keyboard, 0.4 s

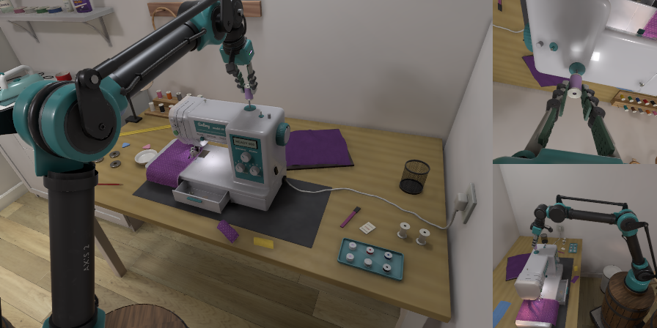R -35 408 920, 14 94 31, -91 0 42, 24. Camera 795, -6 62 79, 100 10 0

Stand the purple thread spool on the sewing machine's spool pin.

> f27 x6
